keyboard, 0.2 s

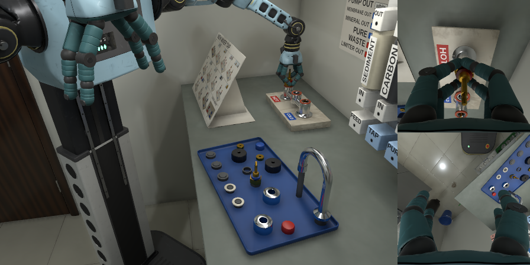R -126 141 411, 0 100 0, 61 0 79, 112, tips 19 -66 131, 19 66 131, -19 66 131, -19 -66 131. L 340 484 1183, -1 100 -1, 99 1 16, 0, tips 21 3 126, 19 -8 129, -19 -5 128, -19 10 129. Base. Camera 586, -4 51 86, 100 7 0

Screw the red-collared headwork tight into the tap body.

L> e21 thumb -1 5 4 index 0 -6 6 middle 0 -6 6 ring 0 5 6
